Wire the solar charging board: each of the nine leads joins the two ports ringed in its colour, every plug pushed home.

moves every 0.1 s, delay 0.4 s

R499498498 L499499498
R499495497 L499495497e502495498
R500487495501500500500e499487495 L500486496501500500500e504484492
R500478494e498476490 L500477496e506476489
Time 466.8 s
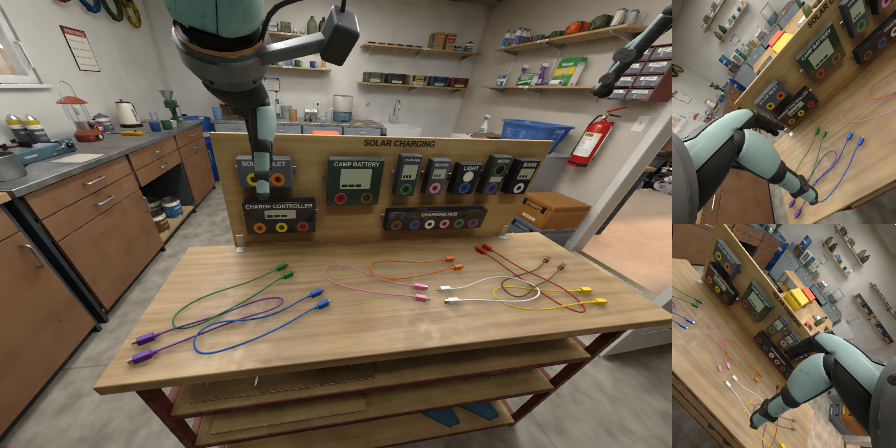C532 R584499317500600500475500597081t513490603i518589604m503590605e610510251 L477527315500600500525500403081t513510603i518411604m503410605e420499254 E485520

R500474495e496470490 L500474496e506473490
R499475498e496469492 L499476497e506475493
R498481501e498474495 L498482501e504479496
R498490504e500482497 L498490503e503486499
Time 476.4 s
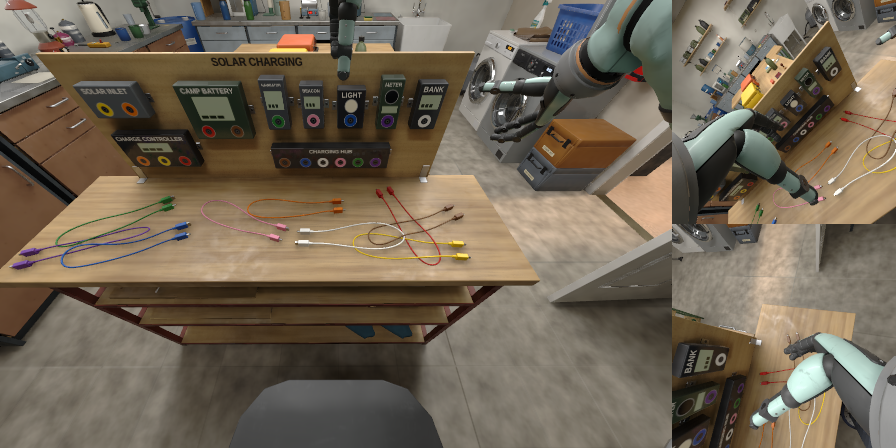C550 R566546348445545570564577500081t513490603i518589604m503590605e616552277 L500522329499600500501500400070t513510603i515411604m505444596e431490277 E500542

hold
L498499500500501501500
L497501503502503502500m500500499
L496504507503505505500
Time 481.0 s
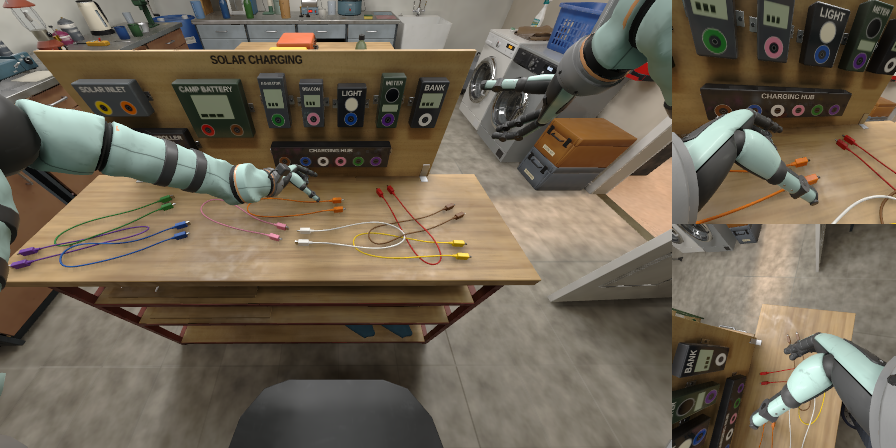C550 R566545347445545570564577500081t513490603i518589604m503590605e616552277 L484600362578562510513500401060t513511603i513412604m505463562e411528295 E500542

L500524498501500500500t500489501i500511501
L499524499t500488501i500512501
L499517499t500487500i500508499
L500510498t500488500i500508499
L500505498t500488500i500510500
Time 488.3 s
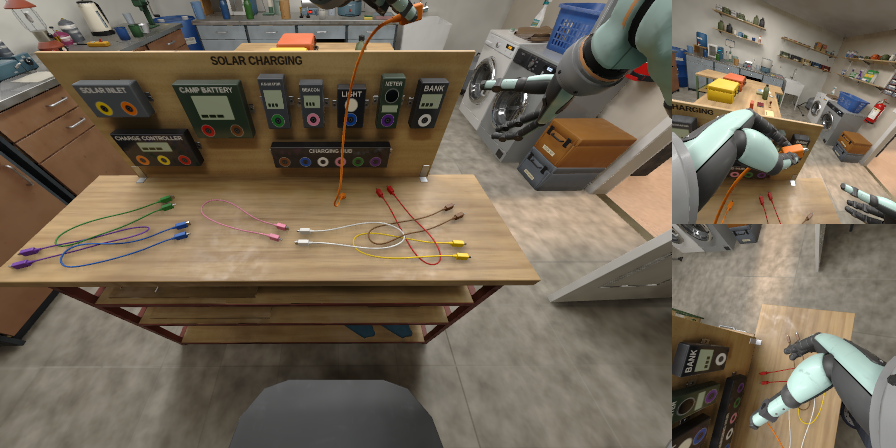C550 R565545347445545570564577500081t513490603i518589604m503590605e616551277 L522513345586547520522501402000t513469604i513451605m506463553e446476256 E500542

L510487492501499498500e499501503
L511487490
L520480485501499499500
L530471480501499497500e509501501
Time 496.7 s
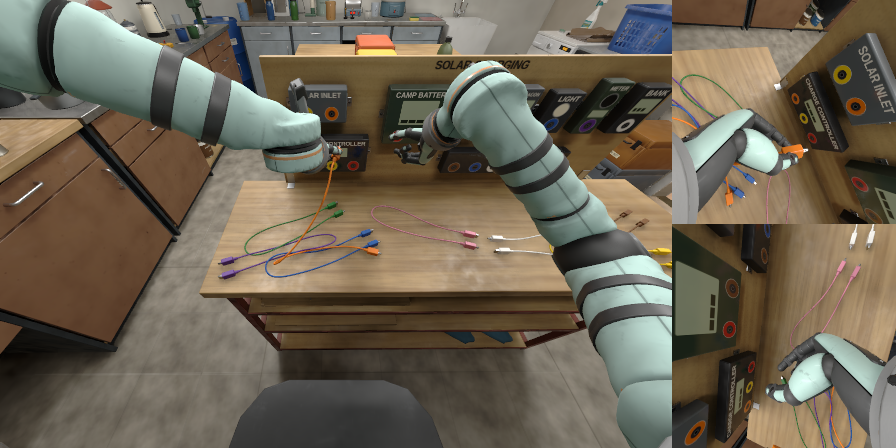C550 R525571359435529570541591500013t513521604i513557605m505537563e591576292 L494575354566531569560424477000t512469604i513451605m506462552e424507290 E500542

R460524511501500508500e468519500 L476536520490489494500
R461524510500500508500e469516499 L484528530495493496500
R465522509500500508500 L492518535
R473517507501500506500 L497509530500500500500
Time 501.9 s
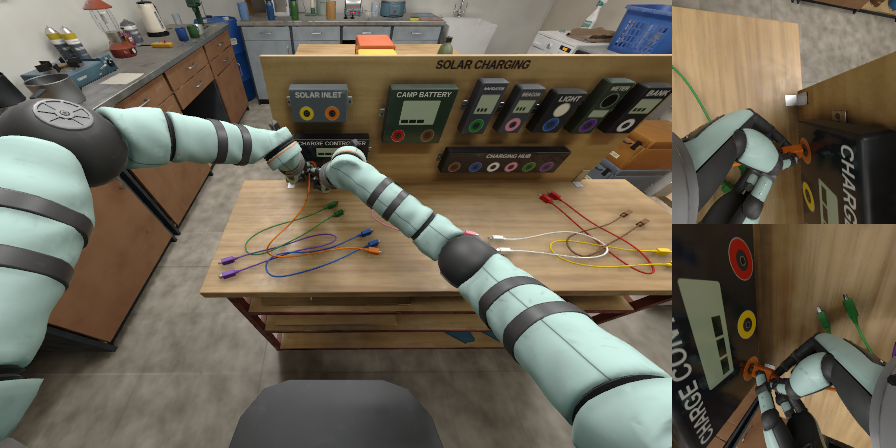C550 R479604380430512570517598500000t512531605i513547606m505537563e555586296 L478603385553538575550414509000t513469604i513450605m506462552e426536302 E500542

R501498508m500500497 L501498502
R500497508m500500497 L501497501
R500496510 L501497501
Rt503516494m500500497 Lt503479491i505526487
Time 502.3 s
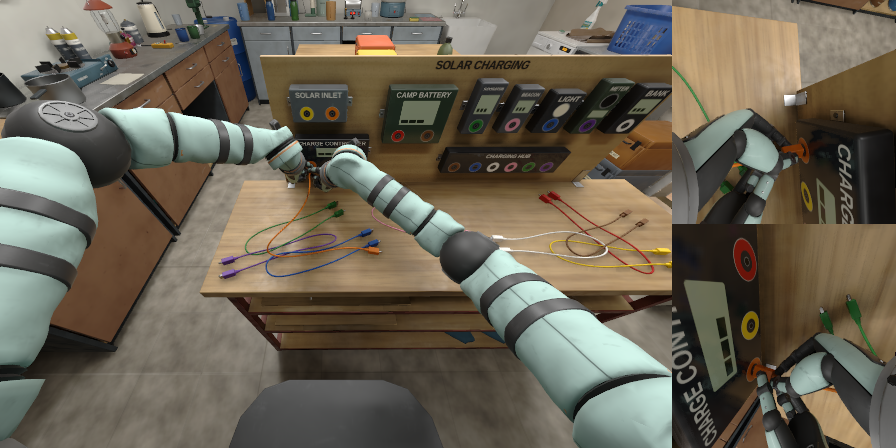C550 R479604381429512570517599500000t512532604i515546606m505537560e555584298 L478603386553538575550414509000t514468604i513450605m506462552e427536302 E500542

hold
hold
R500498503t503513495i502483493 L500498500499500500500t501490496i502514495
R500499498t503504498i501493497m500500502 L500499499t500500499i499500500
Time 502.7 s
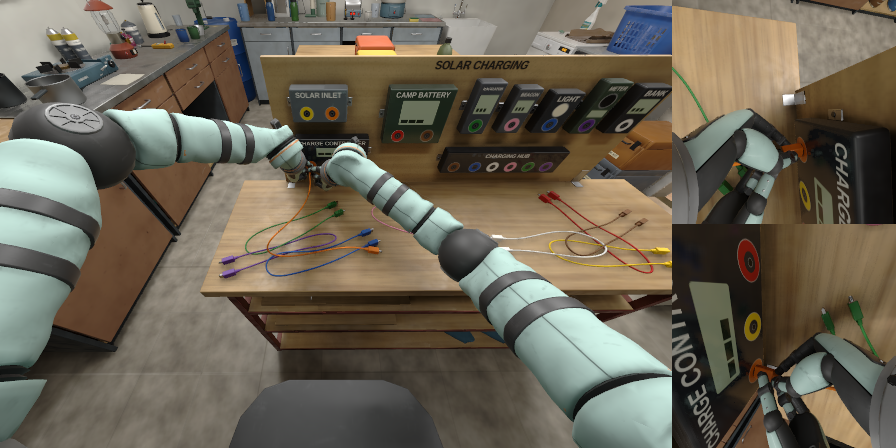C550 R479604383429513569517598499000t511533604i514547606m505537557e554583299 L478603387553538576550414508000t514467603i513449605m506462552e427537303 E500542

R500499499t501493500i498504499m500500505 Lt500501500i500499500
R504496502t498490500i494509499m500500505 L499497498t500502500i500499500
R511493498t499490500i496511499m500500505 L493492492t500502500i500499500
R520489493i497510500 L486484485t501502500i500498500e485482493
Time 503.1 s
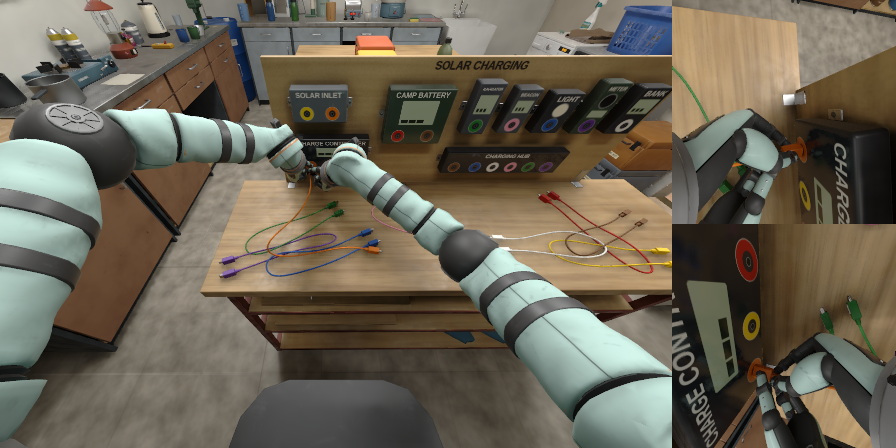C550 R479604381429513569517599499000t515533604i520546606m505537556e555584298 L479603386553539575550414509000t513467603i513448606m506462552e427537303 E500542

R525484479i498505500 L482476474t500504500i500497499
R527481466501499499500t500499500i499500500 L479471466t500505500i500498499m500500502
R525483463505495496500t500501500 L476467464500500501500t500505501i500500499m500501505
R520488466509491492500 L474465467500501502500t500504501i500501500
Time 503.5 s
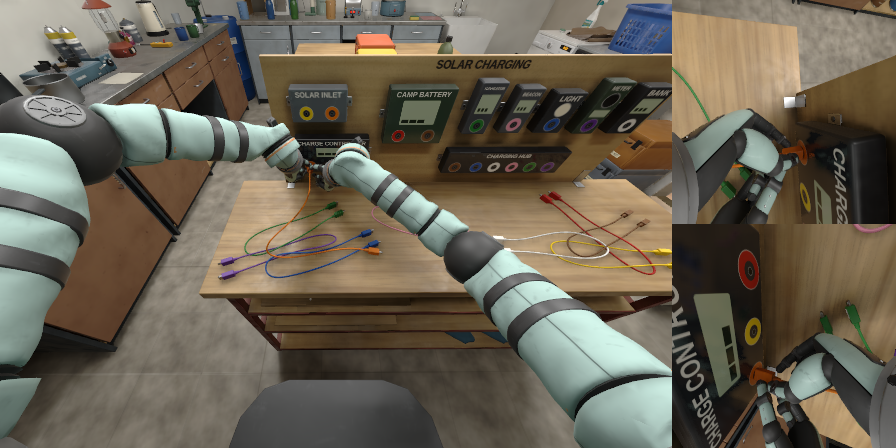C550 R482603380430513570517599500009t513524604i514555605m505537561e557584296 L476601384553539575550414509004t513470603i513445606m506462552e425535301 E500542

R516493471513486488500 L471464472500502503500m500500505
R512496475516482485500 L469463477500502504500t499502500m500500502
R511497477518481483500 L468462478500502504500m500500502
R510498477518481483500e532480495 L468461478500503505500m500500502
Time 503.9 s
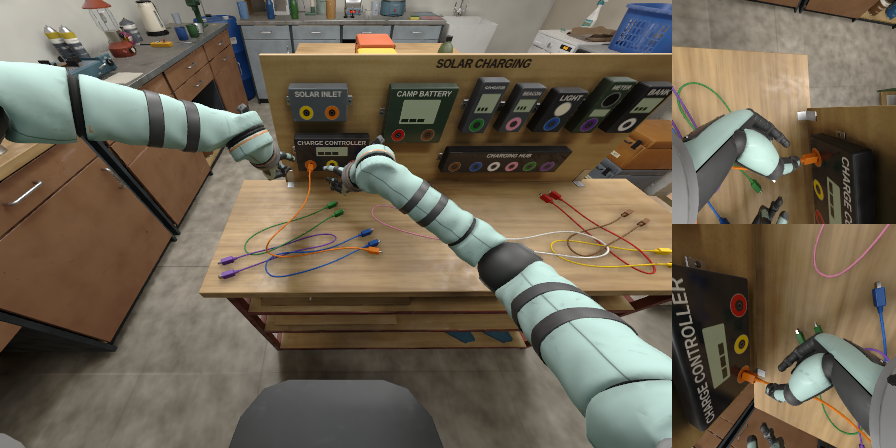C550 R493596367427512567521597506012t513522604i512557605m505537562e572588294 L466588370553538576550414508009t513474604i513443605m506463555e412521293 E500542

R510498476518481483500e535466498 L468461478500503505500
R510498476518480484500e533450502 L468461478500502504500m500500502
R510500477518480484500e528440504 L467461479500502504500
R510501477517481483500e520439502 L467461480500503505500m500500502
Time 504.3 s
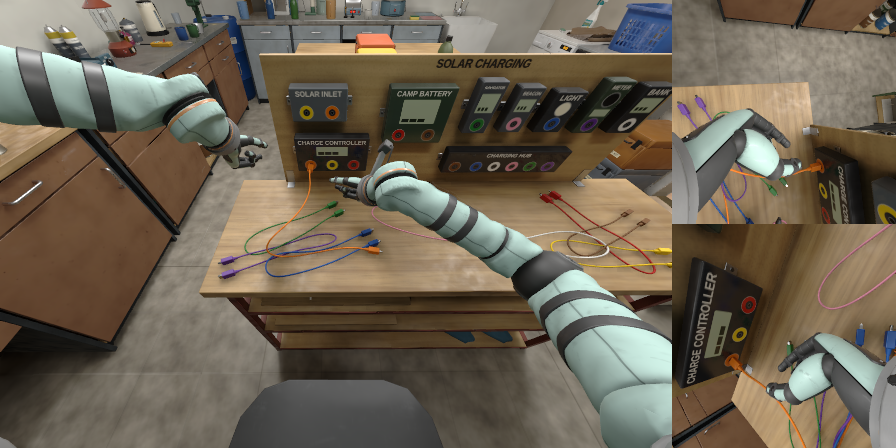C550 R499595355414517548539583541011t513523604i512556605m505537562e589585289 L451570359554541574556417505011t513477604i513444605m506463559e396509276 E500542

R510501477517482483500e512444500 L468462480501503505500
R510501477517481483500e506451499 L472466481501502504500
R509502476517481483500e504459498 L483479488
R509503477517481484500e502464497
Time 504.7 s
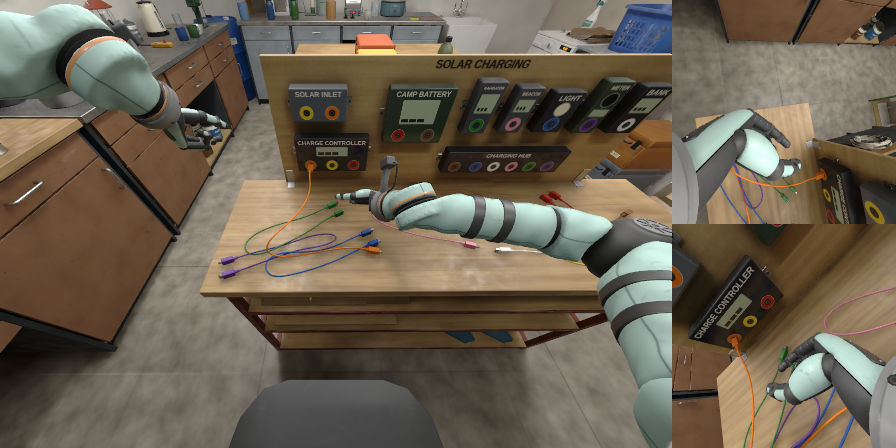C550 R503596344408529528540556572011t513523604i512556605m505537562e601562290 L437554350554544572561421502011t512477604i513444605m506463561e386507260 E500542

R509503479516482485500e499468497
R508503481515484486500e497473498 L501499499
R506502482513486487500e496476499
R505501484511488489500e496481499
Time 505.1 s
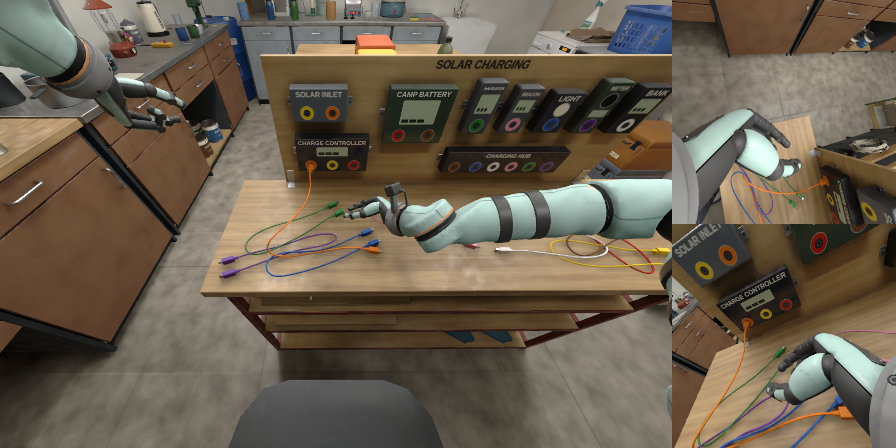C550 R507598334412546513526525593011t513523604i512556605m505537562e604544289 L429545346553545572564423500011t512477604i513444605m506463562e382508253 E500542

R503500490506493494500e496488500
Re499496500
hold
R500498500500500500500
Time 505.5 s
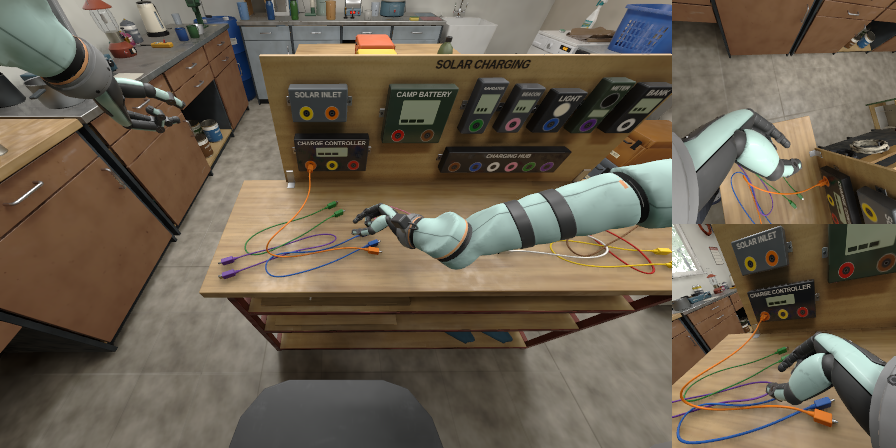C550 R510600326420560505508501600011t513523604i512556605m505537562e603533288 L429545345553545572564423501011t512477604i513444605m506463562e381508252 E500542

R500499499
hold
B500498500
B500492500
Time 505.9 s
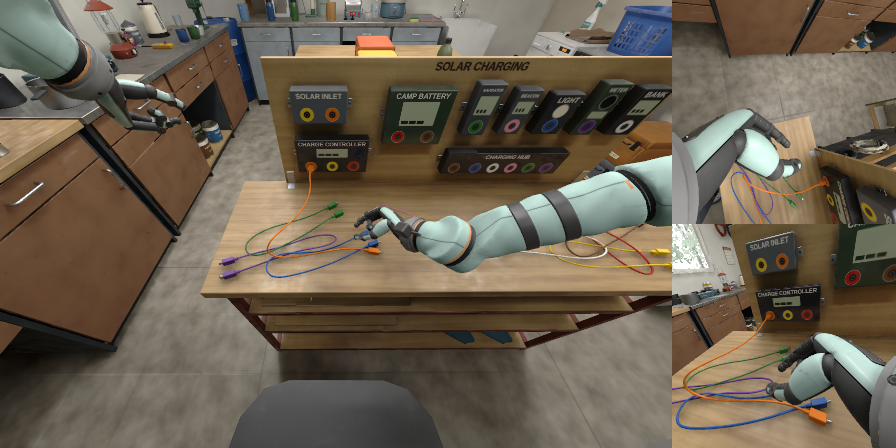C550 R510601326421561505506500600011t513523604i512556605m505537562e602533288 L429546346553545572564423501011t512477604i513444605m506463562e381508253 E500542

B500484500
L505497499 B500475500
B500466500
B500459501
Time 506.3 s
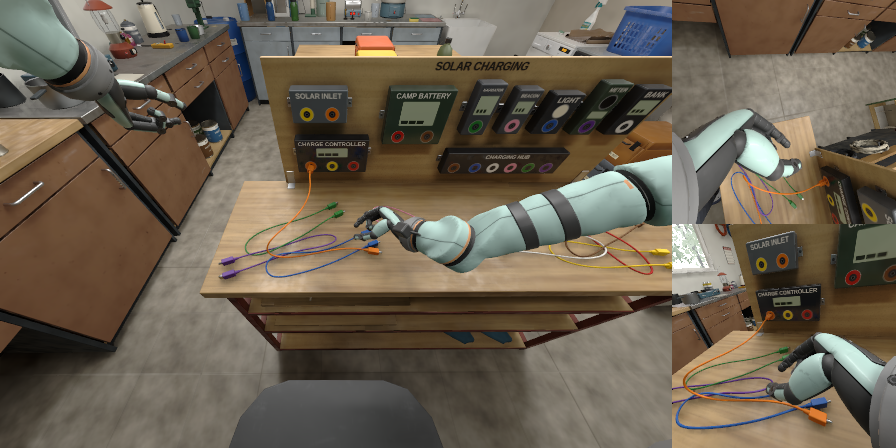C550 R510601326421562505506500600011t513523604i512556605m505537562e603533288 L429546346553545572564423501011t512477604i513444605m506463562e382508253 E500542

B500452501
B500446500
B501441500
B501437500
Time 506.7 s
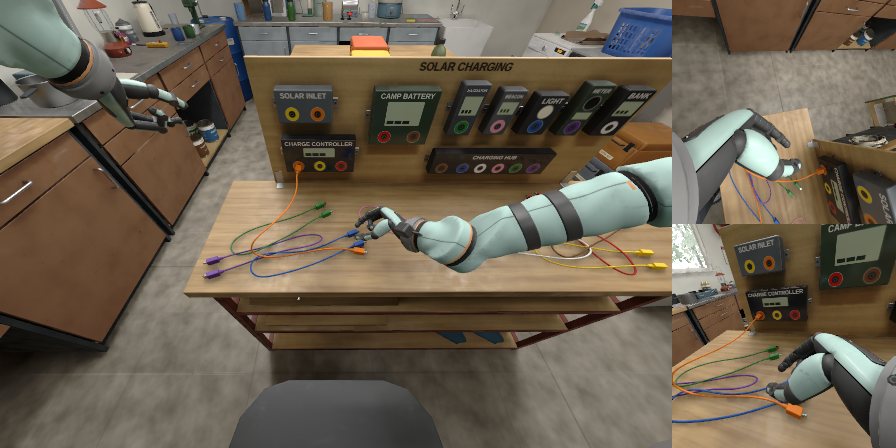C550 R511601326421562505506500600011t513523604i512556605m505537562e602533288 L430546346553545572564423501011t512477604i513444605m506463562e381507253 E500542

B500433500
B500432501
B500431501
B500431500
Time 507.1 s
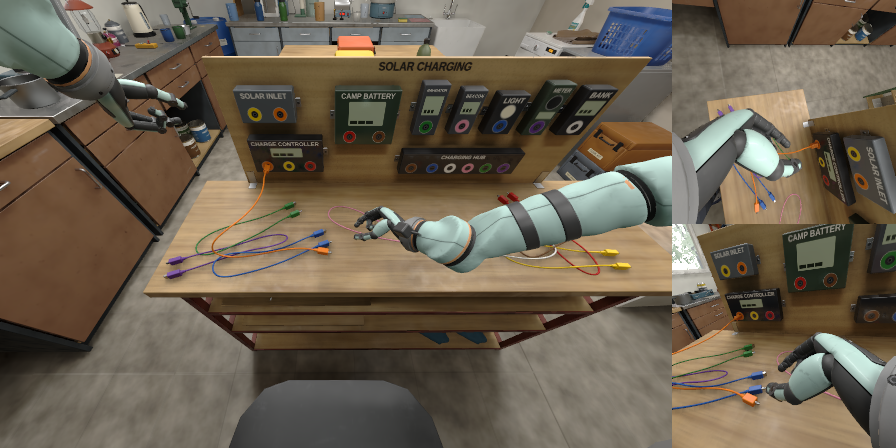C550 R511601326421562505506500600011t513523604i512556605m505537562e600533288 L429546346553545572564423501011t512477604i513444605m506463562e379507253 E500542

B500432500
B500434501
B500437501
B500443500
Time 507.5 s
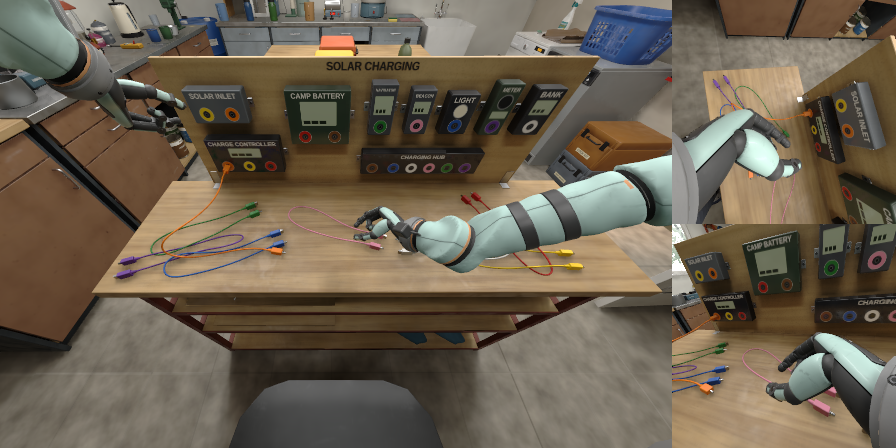C550 R510601326421561505506500600011t513523604i512556605m505537562e602533288 L429546346553545572564423501011t512477604i513444605m506463562e381508253 E500542

B501448500
B501455500
B500461500
B500469500
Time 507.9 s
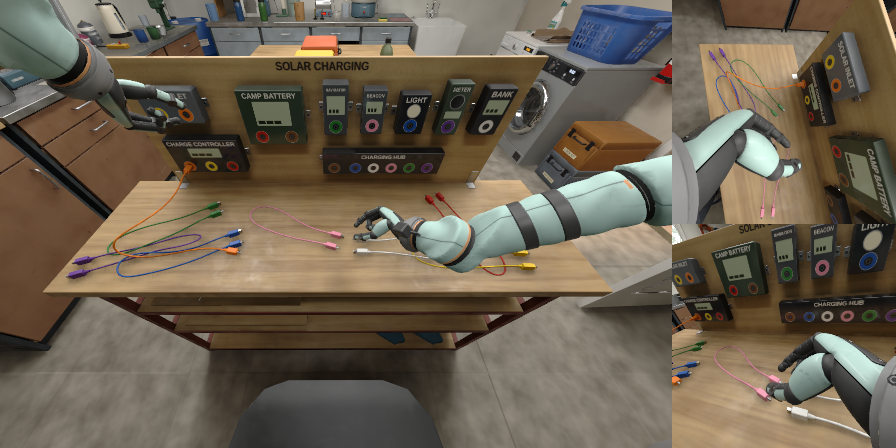C550 R510601326421561505506500600011t513523604i512556605m505537562e598533288 L429545346553545572564423501011t512477604i513444605m506463562e377508253 E500542

B500478500
B500486500
hold
hold
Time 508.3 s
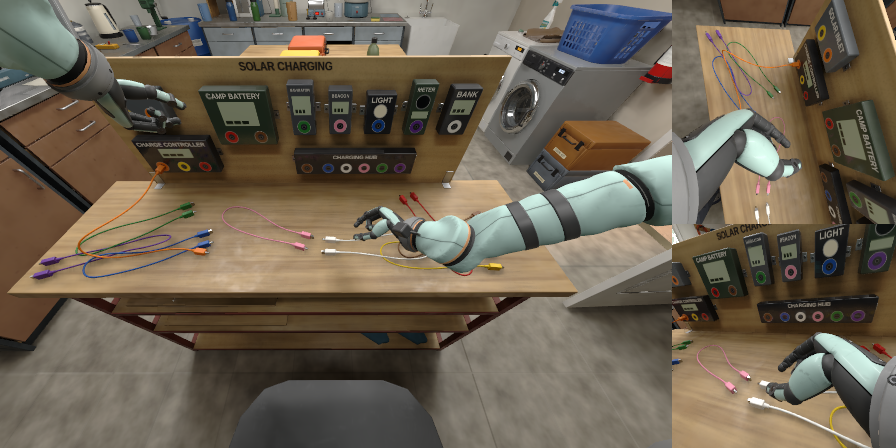C550 R510601326421561504506500600011t513523604i512556605m505537562e601533288 L429545346553545572564424501011t512477604i513444605m506463562e380508253 E500542

hold
hold
hold
hold
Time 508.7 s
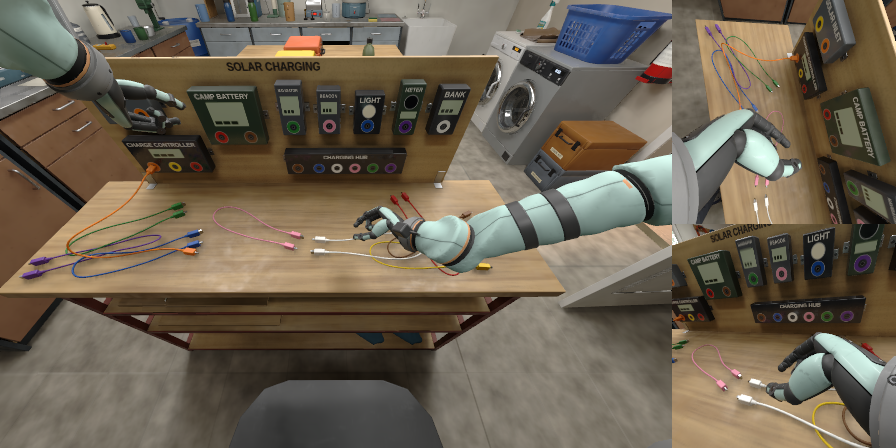C550 R510601326421561505506500600011t513523604i512556605m505537562e601533288 L429545346553545572564423501011t512477604i513444605m506463562e380508253 E500542

hold
hold
hold
R491511500e487506511
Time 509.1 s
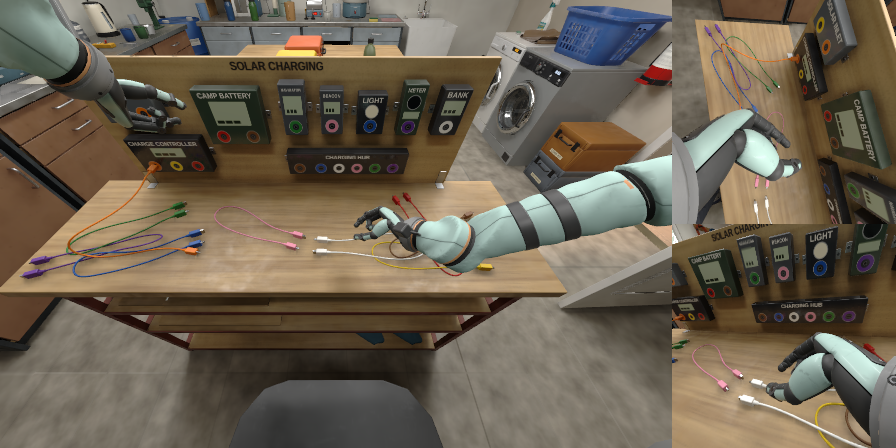C550 R510601326421561505506500600011t513523604i512556605m505537562e603533288 L429546346553545572564423501011t512477604i513444605m506463562e382508253 E500542

R483524501e474512521
R483523501e472510520
R487517500e476506515
R492510499e482502510
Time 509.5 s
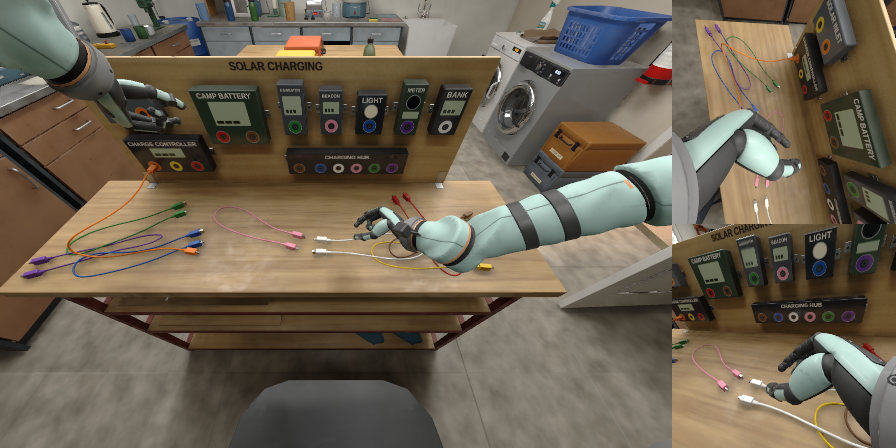C550 R510602326421561505506500600011t513523604i512556605m505537562e602533288 L429546346553545572564423501011t512477604i513444605m506463562e381508253 E500542

R497505499e488499506
Re495500502
R500499499
hold
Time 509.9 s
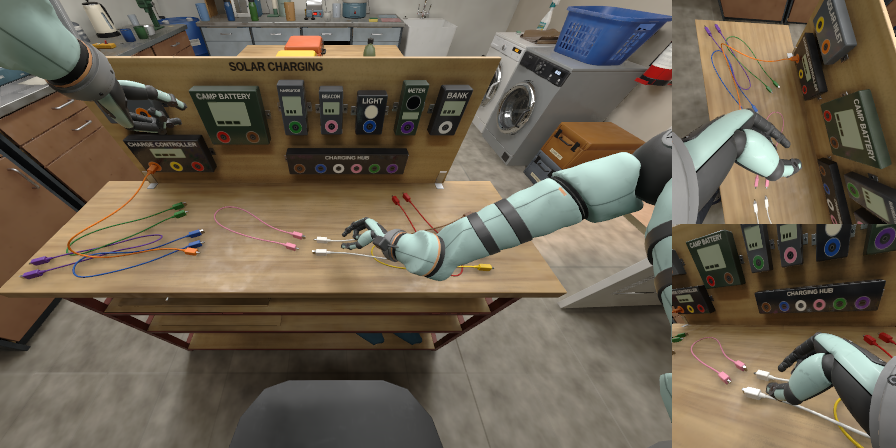C550 R503612326421561504506500600011t513523604i512556605m505537562e590537296 L429546346553545572564423501011t512477604i513444605m506463562e382508252 E500542

hold
R487509500500499500500
R473520500500497500500
R473522500500497500500
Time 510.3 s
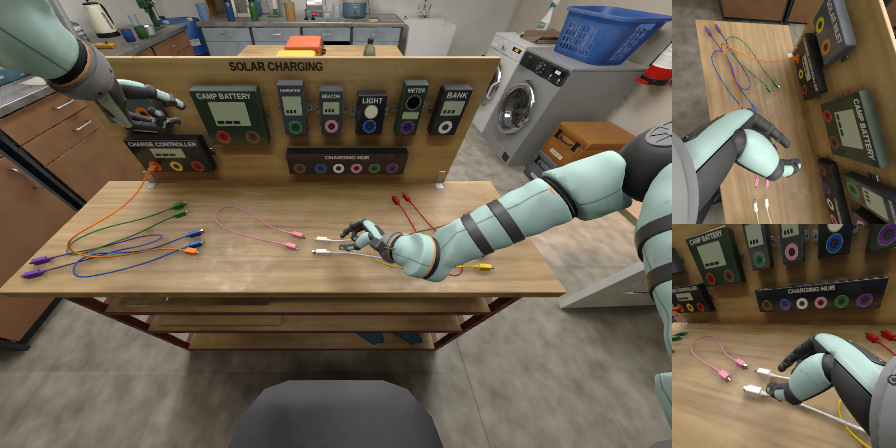C550 R502612326421561505506500600011t513523604i512556605m505537562e589537297 L429546346553545572564423501011t512477604i513444605m506463562e381508253 E500542

R480519500
R488516500500499500500
R493513499
R498506499
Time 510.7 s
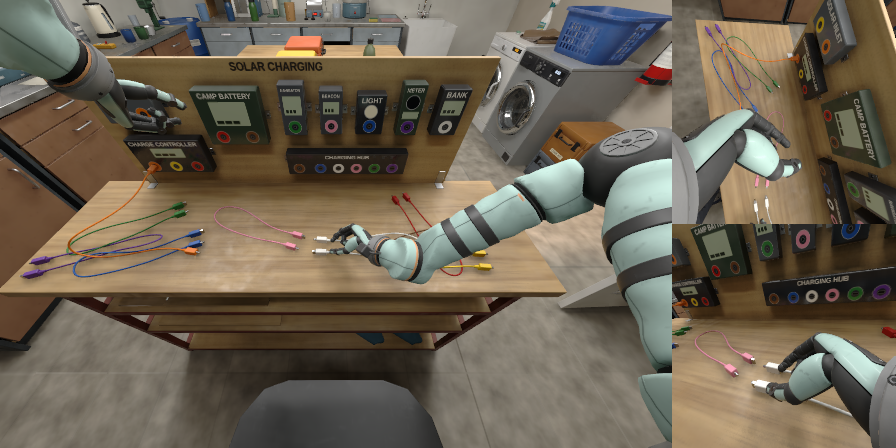C550 R495618327421561502503500600011t513523604i512556605m505537562e583541300 L429546346553545572564423501011t512477604i513444605m506463562e381508253 E500542

hold
R501499499
hold
hold
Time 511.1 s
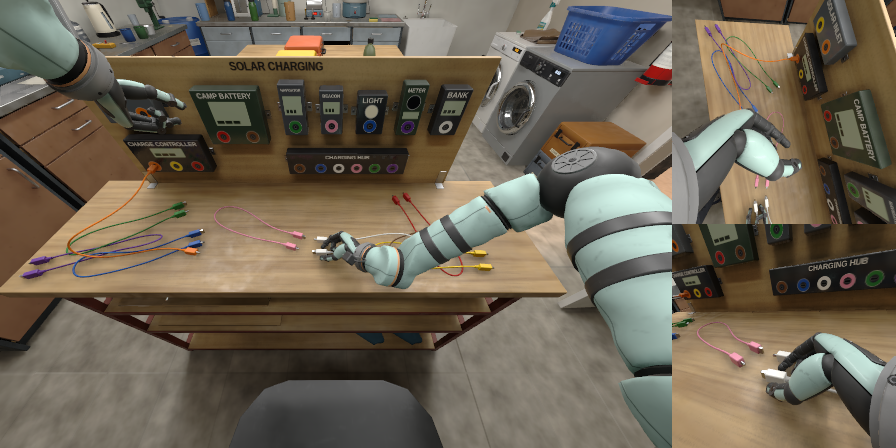C550 R490625327421561501501500600011t513523604i512556605m505537562e577549303 L429546346553545572564423501011t512477604i513444605m506463562e382508253 E500542

hold
L502498498
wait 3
Rt500504500i500496500
hold
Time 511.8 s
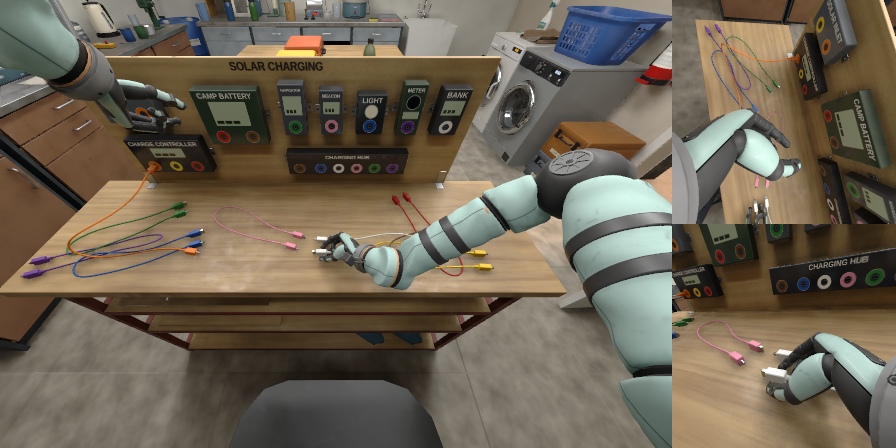C550 R490626327421562501502500600011t513523604i512556605m505537562e577549303 L429546346553545572564423501011t512477604i513444605m506463562e382508253 E500542

hold
Rt500503500i500496500
Rt500503500
Rt500503500i500496500
Rt500504500i501496500
Rt500504499i500496499
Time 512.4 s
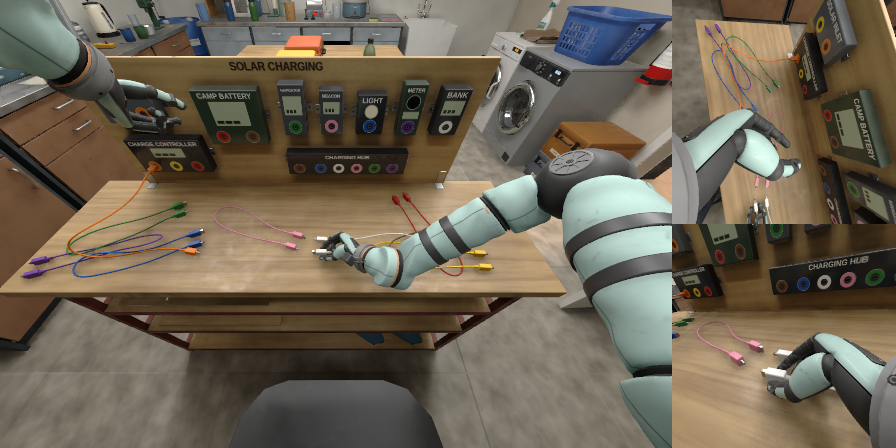C550 R490626327421562501502500600006t513527604i513553605m505537562e577549303 L429546346553545572564423501011t512477604i513444605m506463562e382508253 E500542

Rt501513495i502487495m500500498
Rt502522490i504478489m500500497
R505494499t503524489i505476488
R514485499t503525489i505476488m500500497
R522475498t503524489m500500497
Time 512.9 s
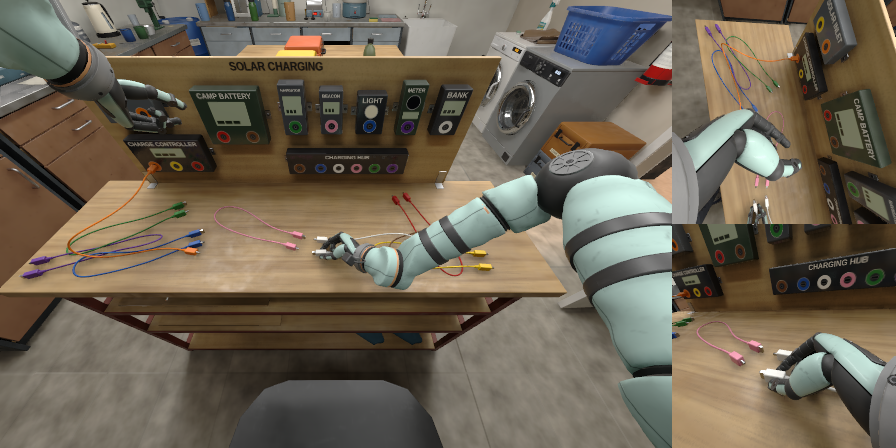C550 R490626327421562501502500600002t513529604i513550605m505537562e577549303 L429546346553545572564423501011t512477604i513444605m506463562e382508253 E500542

R527466498
R525458498m500500497
R518451499
R514451499497503503500
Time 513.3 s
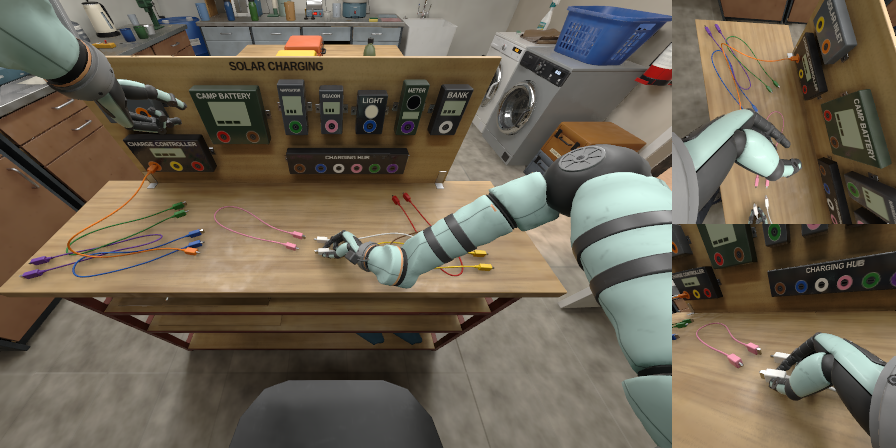C550 R494622327421562501502500600000t513530604i513549605m506537559e582544301 L429546345553545572564423501011t512477604i513444605m506463562e382508252 E500542

R516458500492509509500m500500498
R520465500487513514500
R524470500485515516500
R526472501484516517500m500501498 L502498499
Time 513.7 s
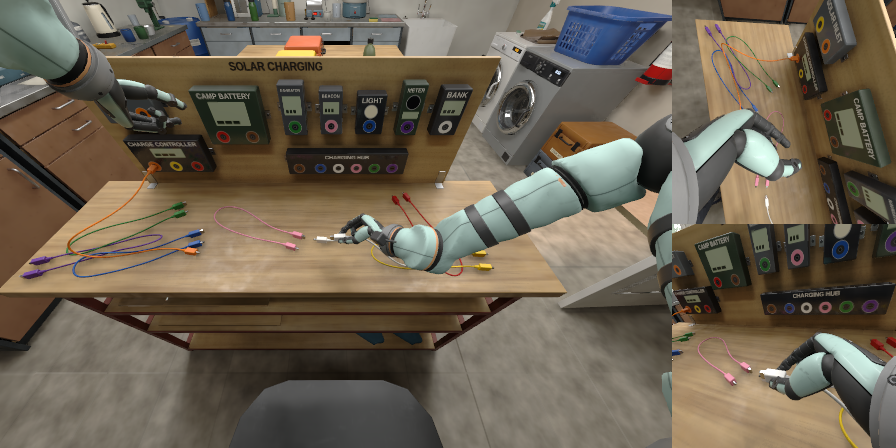C550 R503603327421561501503501600000t513530604i513549605m506537556e591526293 L429546345553545572564423501011t512477604i513444605m506463562e381508253 E500542

R526473500483517518500
R526472500483517518500
R525472500483517517500
R524473500483517517500
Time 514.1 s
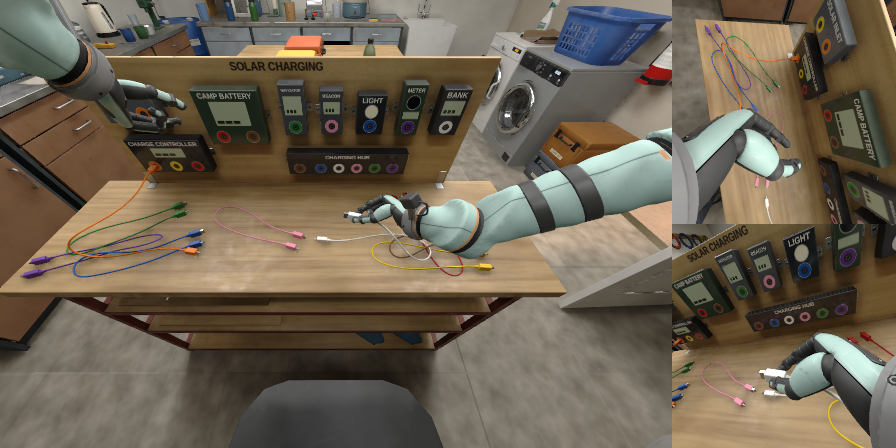C550 R512588327411545508520523595000t513531604i513549605m506537554e604521282 L429546346553545572564423501011t512477604i513444605m506463562e382508253 E500542

R524473500483517517500
R525472499483517517500
R524472499484517518500
R522471500484517517500
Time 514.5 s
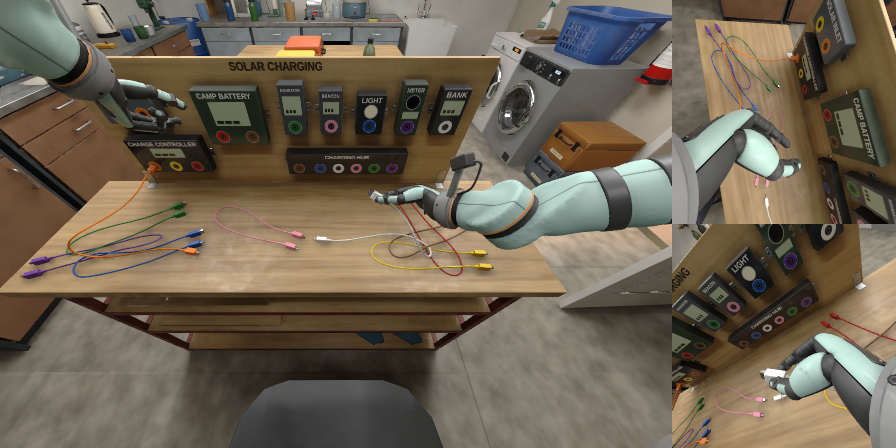C550 R522577328406526521532550580000t513531604i513549605m506538553e611518272 L429546346553545572564423501011t512477604i513444605m506463562e381508253 E500542

R521470500483517517500e507494474
R519467500485515515500e510503476
R517463500488512512500e511509480
R514456500492508508500e509510485
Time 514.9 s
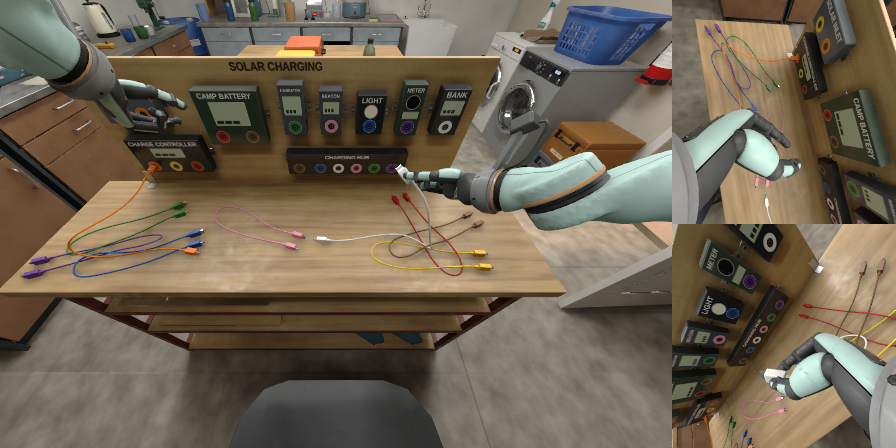C550 R532565329409509541533577555000t513531604i513549605m506538553e617513258 L429546346553545572564423501011t512477604i513444605m506463562e381507253 E500542

R511450499e506507489
R507447499e503503495
R505446499e501503503
R504445499e499501507
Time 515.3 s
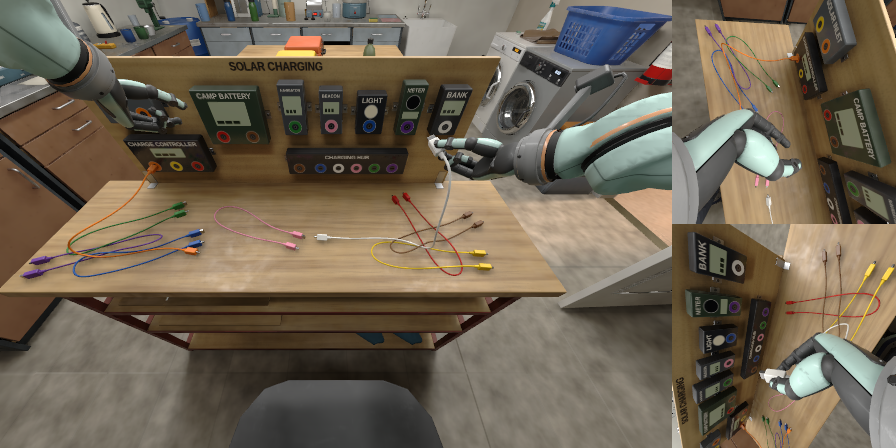C550 R541551331420501560523593530000t512531604i513549605m506538553e622514247 L429546346553545572564423501011t512477604i513444605m506463562e381507253 E500542

R504445499e496497509
R503444499e494493511
R503444499e491488511
R504445499e489484510
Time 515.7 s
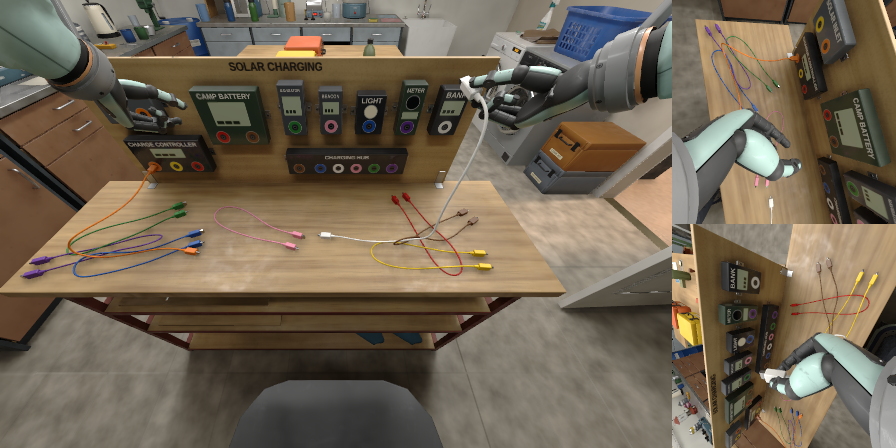C550 R545529331421501562522594526000t512531604i513549605m506538553e624516245 L429546346553545572564423501011t512477604i513444605m506463562e381507253 E500542

R504445499
R504445499t505524489
R504446500e482487521
R506450509e478490530
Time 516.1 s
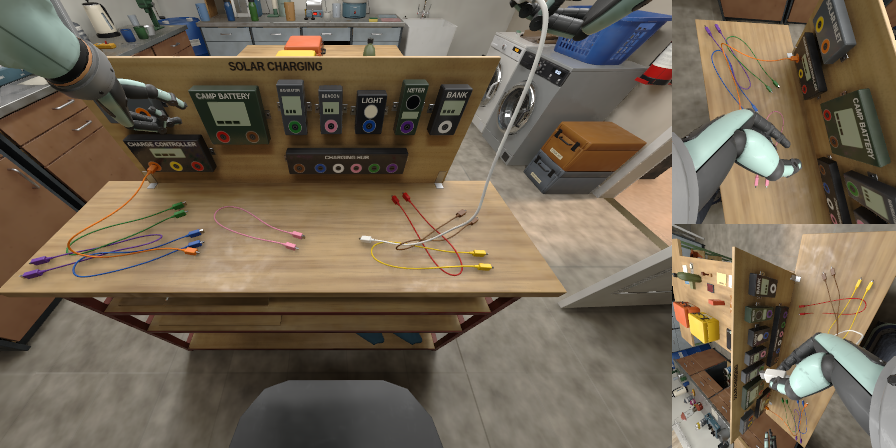C550 R547505331421501562521594526000t512531604i513549605m506538553e621513249 L429545346553545572564423501011t512477604i513444605m506463562e381507253 E500542

R509460525e474492536
R510472535e472495536
R509484538e473500535
R507493530e479505528
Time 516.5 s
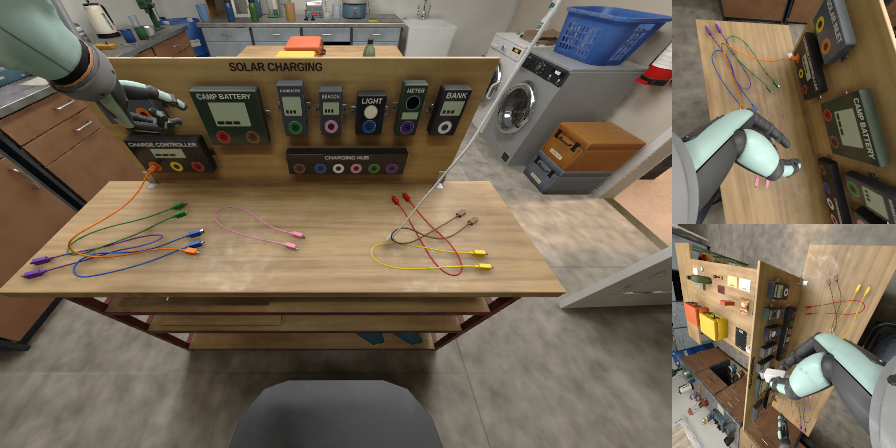C550 R549481331421501561522594526000t513531604i513549605m506538553e614506255 L429546346553545572564423501011t512477604i513444605m506463562e381507253 E500542

R504498514
hold
hold
R500498497
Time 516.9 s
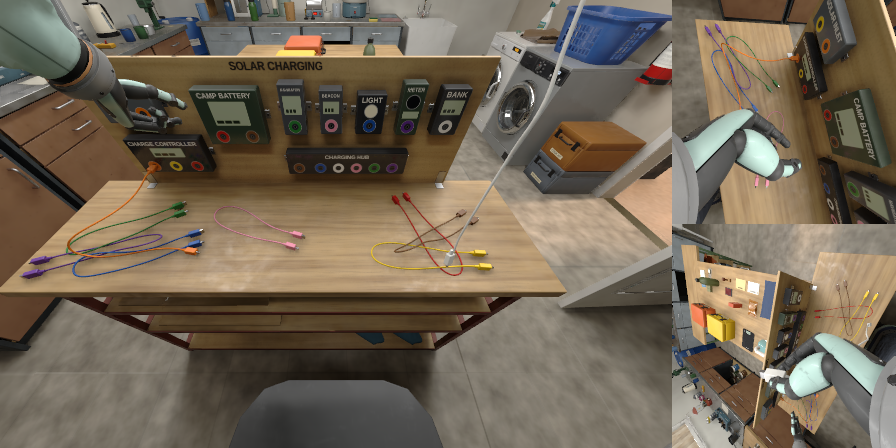C550 R553468344421501561521594526000t513531604i513549605m506538553e602503270 L429546346553545572564423501011t512477604i513444605m506463562e382507253 E500542

hold
hold
hold
R500499499
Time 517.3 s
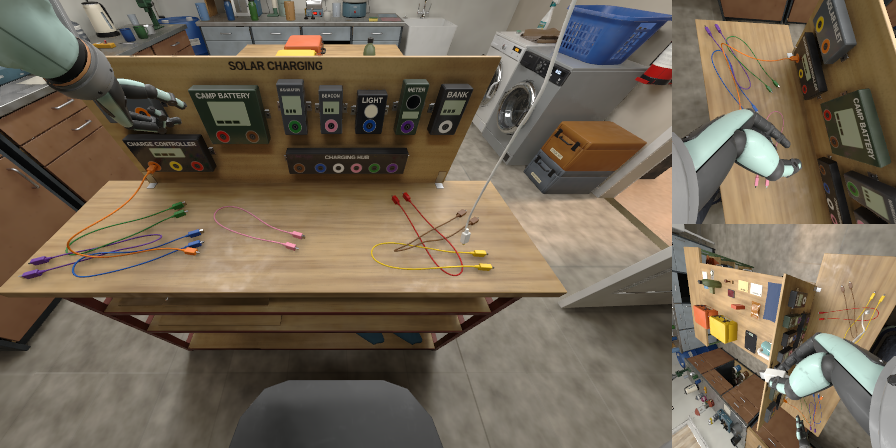C550 R554468348421501562521594526000t513531604i513549605m506538553e600504273 L429545345553545572564423501011t512477604i513444605m506463562e381507253 E500542

R500499498
hold
hold
hold
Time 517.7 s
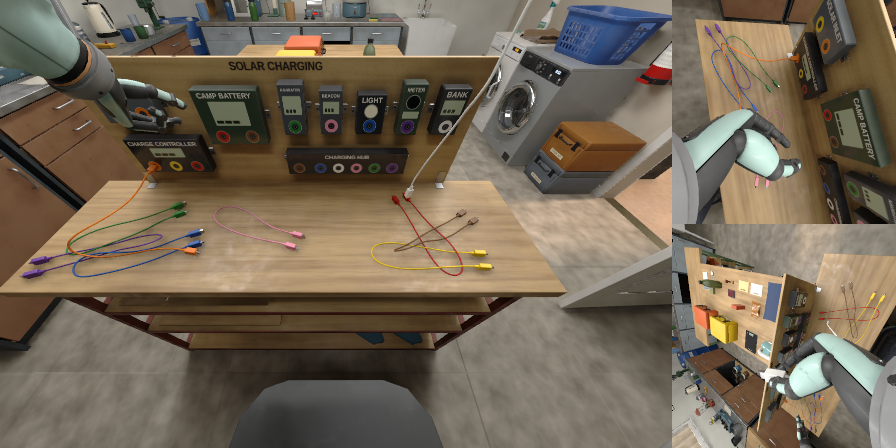C550 R554468348421501562521594526000t513531604i513549605m506538553e600504273 L429546346553545572564423501011t512477604i513444605m506463562e381507253 E500542

R496522501499500501500e511519506 Lt500501500i500499500
R492545502498501502500e521537511
R492552503497502502500e520541511
R490551503497502502500 Lt500501500
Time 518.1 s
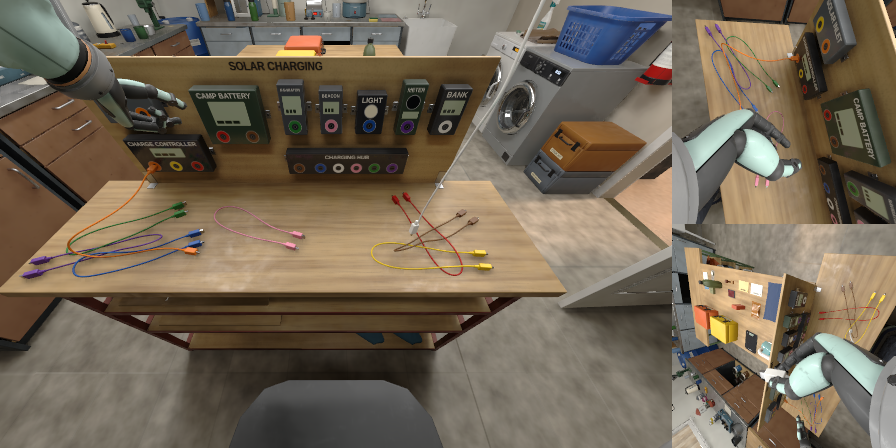C550 R554468348421500562521594526000t513531604i513549605m506538553e600504273 L429545346553545572564423501011t512477604i513444605m506463562e381507253 E500542

R485551503497502502500
R481549503497502502500
R479548503497502502500
R478548504496502502500
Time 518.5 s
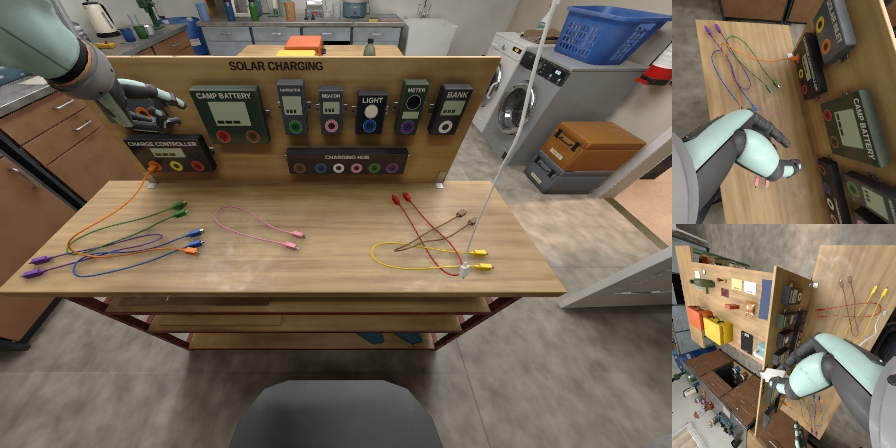C550 R551484350423500563520595523000t513530604i513549605m506538553e607516276 L429545346553545572564423501012t512478604i513443605m506463562e381507253 E500542

R478548505496502502500
R478548505496502503500
R478548504497502503500
R478548504497503502500e496517509 L503501500
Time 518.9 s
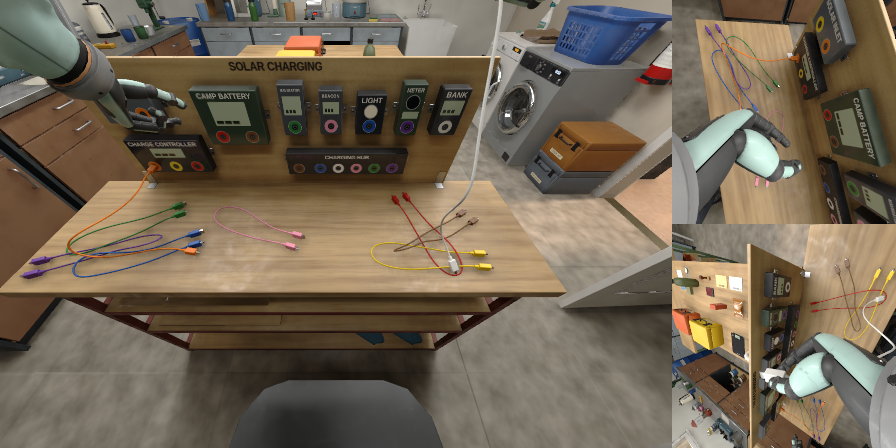C550 R542509352425500567517597518000t514530604i513549605m506538553e612530278 L429545346553545572564423501013t512478604i513443605m506463562e381507253 E500542

R478547504497503502500e493517511 L515512505500500496500
R478547504497502502500 L529523510500500492500
R478548504496502503500t503524489 L535529513500500491500
R479548505496503503500 L537530514500500491500
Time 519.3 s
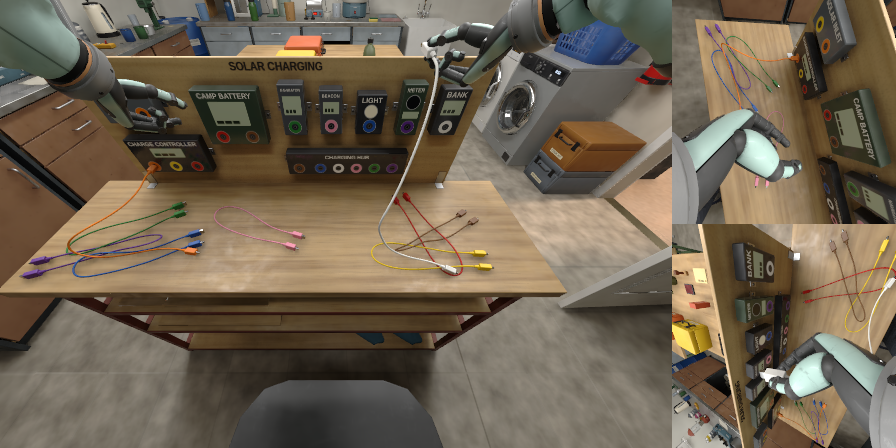C550 R534528355428501569513598513000t514530604i513549605m506538553e612537280 L429546346553545572564423501013t512478604i513443605m506463562e381507253 E500542

R479548505497503502500 L537530513500500491500
R478547503497502502500 L537529513501501490500
R478547503497502502500 L536530512501501490500
R478547504497503502500 L536530512501500490500e521513531
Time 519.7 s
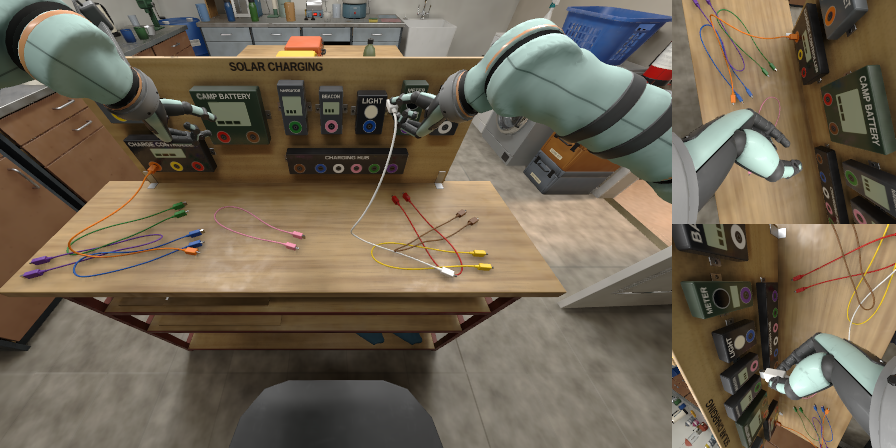C550 R524550357430502572510599508000t514530604i513549605m506538553e609546285 L440555350557540572557418501013t512478604i513443605m506463562e386508261 E500542

R478547504497503503500 L536530513500500490500
R479548504497503503500 L537529514500501491500
R479547506497503502500 L537529514501500491500
R480544510497503502500 L536530513501500490500
